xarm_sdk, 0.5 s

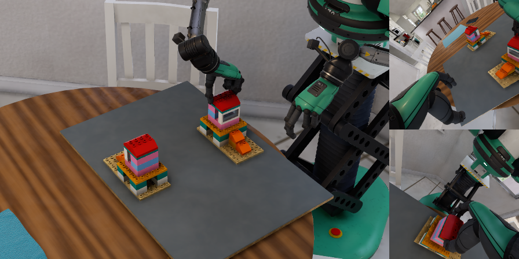R 465 -50 146, -1 1 -100, -100 2 1, 60, tips 15 8 124, 24 83 125, 6 84 125, -10 43 56, -22 42 51. L 419 224 188, 0 0 -100, -100 1 0, 66, tips 15 -6 124, 23 -87 125, 7 -87 125, -10 -40 66, -21 -39 59. Base. Camera 1376 1079 1162, -46 -64 -62, -81 58 1
right.set_servo_cartesian([464.8, -50.3, 145.9, 179.6, 0.6, -90.9])
right.set_gripper_position(533)
right.move_thumb(14.6, 8.4, 124.3)
right.move_index(23.5, 83.4, 125.1)
right.move_middle(6.3, 83.7, 125.1)
right.move_ring(-10.1, 42.8, 56.3)
right.move_little(-21.9, 41.7, 51.1)
left.set_servo_cartesian([419.0, 223.8, 187.8, 179.7, 0.0, -90.4])
left.set_gripper_position(581)
left.move_thumb(14.9, -6.5, 124.2)
left.move_index(23.5, -86.8, 125.3)
left.move_middle(6.5, -87.5, 124.8)
left.move_ring(-9.7, -40.3, 65.8)
left.move_little(-21.5, -38.6, 59.2)
base.move(0.0, 0.0, 0.0)

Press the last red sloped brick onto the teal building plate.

right.set_servo_cartesian([464.3, -50.8, 152.4, 179.6, 0.5, -90.9])
right.set_gripper_position(633)
right.move_thumb(14.5, 2.0, 124.3)
right.move_index(23.6, 90.3, 125.1)
right.move_middle(6.4, 90.5, 125.1)
right.move_ring(-10.1, 41.8, 58.3)
right.move_little(-21.3, 41.1, 51.5)
left.set_servo_cartesian([419.5, 223.7, 187.8, 179.7, 0.0, -90.4])
left.set_gripper_position(585)
left.move_thumb(14.7, -6.2, 123.9)
left.move_index(23.4, -87.0, 125.3)
left.move_middle(6.5, -87.7, 124.8)
left.move_ring(-9.8, -40.2, 66.1)
left.move_little(-21.2, -38.6, 59.1)
base.move(-0.1, 0.0, 0.0)
